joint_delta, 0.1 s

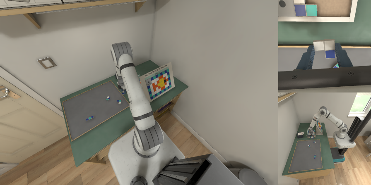R joints 14 51 100 1 30 69, 592 -126 65, 0 1 -100, -99 -11 0, 43. Torso joints 561. Base. Head -36 51. Camera -14 106 827, 51 -37 -78, -58 -81 0

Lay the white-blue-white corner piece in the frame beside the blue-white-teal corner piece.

R554524443487531497497 B500500500
